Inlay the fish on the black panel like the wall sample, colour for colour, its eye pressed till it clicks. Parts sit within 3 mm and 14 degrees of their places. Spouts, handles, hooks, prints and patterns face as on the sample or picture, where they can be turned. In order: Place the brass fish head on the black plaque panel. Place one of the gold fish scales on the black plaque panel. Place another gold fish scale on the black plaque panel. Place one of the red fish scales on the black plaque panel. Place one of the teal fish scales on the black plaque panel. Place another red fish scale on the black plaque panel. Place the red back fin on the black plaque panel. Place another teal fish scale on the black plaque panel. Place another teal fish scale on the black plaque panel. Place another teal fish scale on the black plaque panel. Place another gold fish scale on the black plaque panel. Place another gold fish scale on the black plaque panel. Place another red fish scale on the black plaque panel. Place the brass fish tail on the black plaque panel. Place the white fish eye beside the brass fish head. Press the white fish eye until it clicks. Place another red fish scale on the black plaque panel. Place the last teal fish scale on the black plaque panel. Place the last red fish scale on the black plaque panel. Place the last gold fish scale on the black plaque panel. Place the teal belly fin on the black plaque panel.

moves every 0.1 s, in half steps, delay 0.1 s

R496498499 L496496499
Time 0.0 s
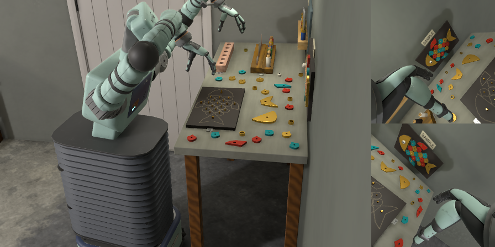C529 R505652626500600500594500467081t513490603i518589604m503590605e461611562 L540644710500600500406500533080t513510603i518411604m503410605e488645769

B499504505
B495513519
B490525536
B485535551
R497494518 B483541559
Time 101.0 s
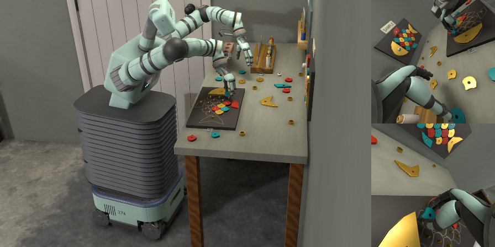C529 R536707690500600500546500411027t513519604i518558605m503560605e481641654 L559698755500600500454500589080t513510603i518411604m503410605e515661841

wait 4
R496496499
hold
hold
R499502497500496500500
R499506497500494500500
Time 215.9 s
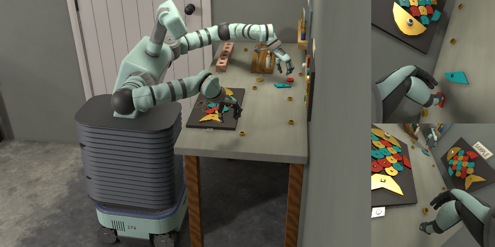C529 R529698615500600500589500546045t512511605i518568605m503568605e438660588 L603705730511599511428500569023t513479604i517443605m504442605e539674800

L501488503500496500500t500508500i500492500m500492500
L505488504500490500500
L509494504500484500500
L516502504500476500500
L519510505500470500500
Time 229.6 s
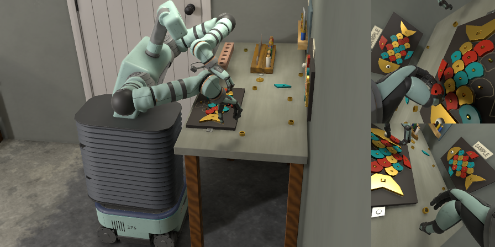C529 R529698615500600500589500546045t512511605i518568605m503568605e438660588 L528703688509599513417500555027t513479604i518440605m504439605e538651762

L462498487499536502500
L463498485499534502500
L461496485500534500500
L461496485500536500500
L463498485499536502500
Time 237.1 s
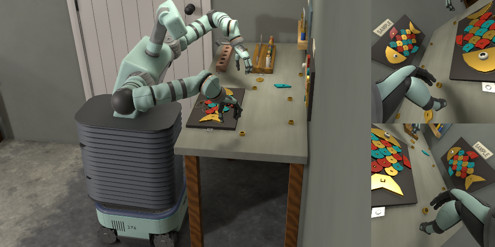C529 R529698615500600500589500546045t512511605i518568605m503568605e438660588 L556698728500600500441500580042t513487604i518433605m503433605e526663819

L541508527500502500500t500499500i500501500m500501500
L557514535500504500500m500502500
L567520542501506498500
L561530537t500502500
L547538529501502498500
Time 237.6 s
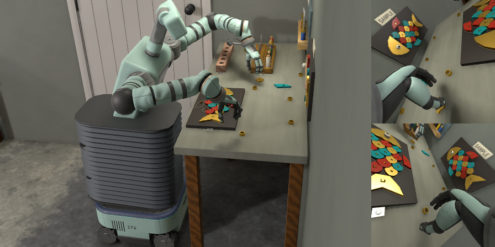C529 R529698616500600500589500546045t512511605i518568605m503568605e438660588 L570703736500600500443500582039t513486604i518434605m503435605e525666821

L531532521
L518518514500502500500e503506499
L507506505
L499500502
hold
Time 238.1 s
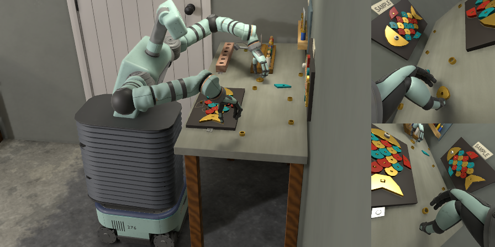C529 R529698616500600500589500546045t512511605i518568605m503568605e438660588 L576710740500600500445500583040t513487604i518434605m503435605e525669822

hold
hold
L497506497500494500500
L495514496500488500500
L497518497
L498520499t500497500i500502500m500503500
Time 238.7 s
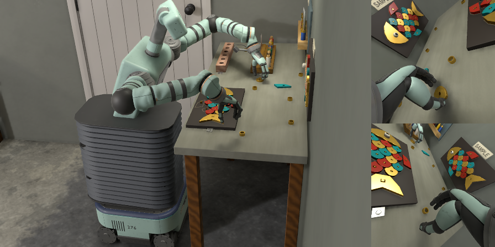C529 R529698616500600500589500546045t512511605i518568605m503568605e438660588 L576712739500600500440500580040t513487604i518434605m503435605e525670822

L497516501t500495500i500505500m500505500
L497510501m500505500
L499504502t500496500i500504500m500505500
Lt500499500i500504500
Lt500499500i500501500m500501500
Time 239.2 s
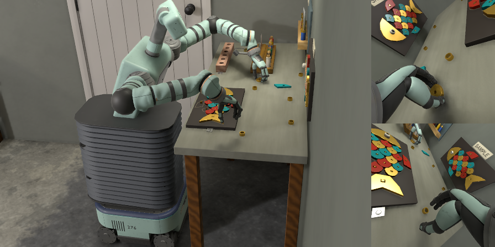C529 R529698616500600500589500546045t512511605i518568605m503568605e438660588 L576716739500600500440500580031t513483604i518440605m503440605e526671822

Lt500494499i500502500m500501499
Lt501490498i500504499m500502499
hold
Li500506499m500504499
L497498501t500492499m500505499
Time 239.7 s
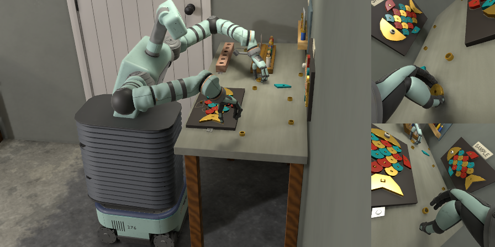C529 R529698616500600500589500546045t512511605i518568605m503568605e438660588 L576716739500600500440500580028t513481604i518440605m503440605e526672822

L497492501
L497484501m500504499
L497474501
L496468499
L490462492
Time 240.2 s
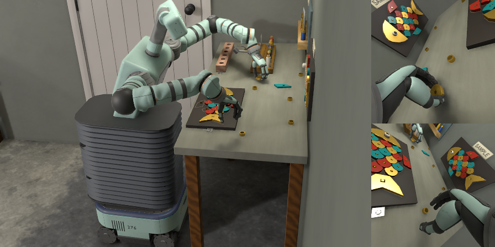C529 R529698616500600500589500546045t512511605i518568605m503568605e438660588 L576711739500600500440500580028t513482605i518441605m503441605e525670822

L483460483
L468462468500502500500
L453464451
L441476438500504500500
L435490429500506500500
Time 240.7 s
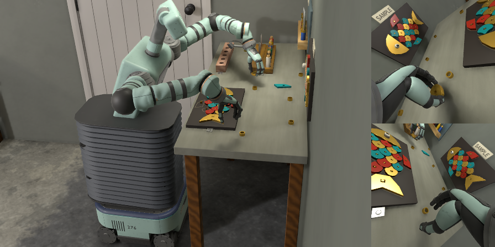C529 R529698616500600500589500546045t512511605i518568605m503568605e438660588 L568703730500600500441500581028t513482605i518441605m503441605e527667819

L432496428
L430498427500504500500
L432498428500506500500
L432496428498506499500e527484437
L430496427498506499500
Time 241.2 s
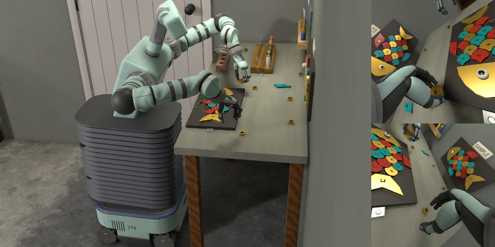C529 R529698615500600500589500546045t512511605i518568605m503568605e438660588 L549703710500600501445499584028t513482605i518441605m503441605e535664805

L430496427
L432496428499504502500
L431498430499506502500
L431498430498506499500
L431496430498506499500
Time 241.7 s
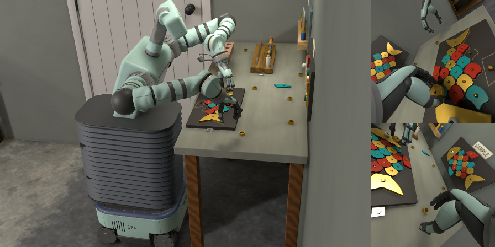C529 R529698615500600500589500546045t512511605i518568605m503568605e438660588 L530703689500600501449499586028t513482605i518441605m503441605e540658783

L431496430499506502500
L433498431
L439506437498504499500
L448512447498504499500
L465514465
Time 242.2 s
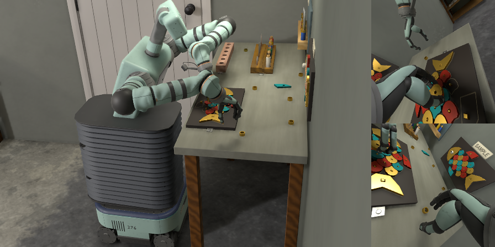C529 R529698615500600500589500546045t512511605i518568605m503568605e438660588 L513705670500600501453499588028t513482605i518441605m503441605e538653758

L478512480
L488506493
hold
L499498502t499491498
L499498502500502500500
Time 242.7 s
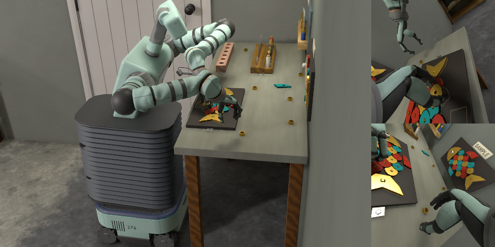C529 R529698615500600500589500546045t512511605i518568605m503568605e438660588 L509707666500600500453500588028t513482605i518441605m503441605e536654750

hold
hold
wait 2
L496500505
L495504507498502499500
L496506505
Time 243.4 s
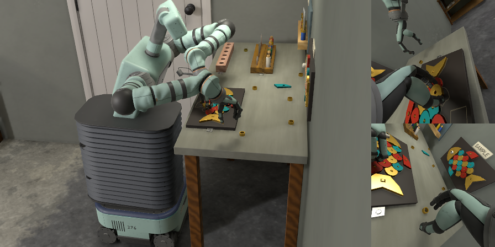C529 R529698615500600500589500546045t512511605i518568605m503568605e438660588 L508708666500600501454500589028t512482604i518441605m503441605e536655750

L497504501500502500500
L499502502
L499500502t501493499i499503500m501503500
Lt500498500i500501500m500501500
Lt500501500i500499500m500499500
